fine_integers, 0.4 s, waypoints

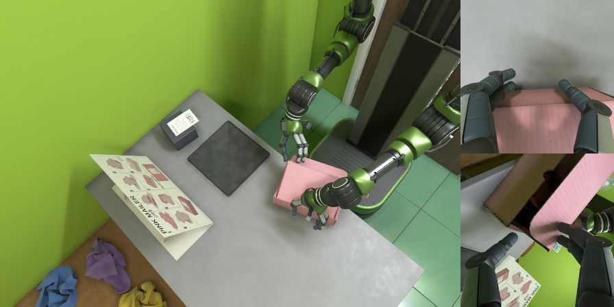R 494 -116 129, 63 60 -49, -10 70 71, 63, tips 0 -41 146, 12 40 147, -12 39 147. L 625 51 68, 30 3 -95, 22 -98 4, 70, tips 0 44 146, 12 -42 146, -12 -43 146. Base. Camera 948 182 1304, -24 -37 -90, -68 72 -12
49407,-11607,12854,2218,22518,9974,6306,0,-4069,14585,1152,3953,14663,-1151,3939,14662,62512,5146,6764,30820,3501,4871,6951,0,4417,14553,1151,-4234,14620,-1152,-4254,14644,0,0,0

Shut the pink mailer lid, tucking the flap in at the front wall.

49068,-11797,11945,2007,22564,9590,6038,0,-4117,14586,1152,3523,14665,-1152,3886,14669,62091,5056,6686,30825,3500,4844,6975,0,4471,14547,1151,-4191,14621,-1151,-4254,14636,-4,-1,2
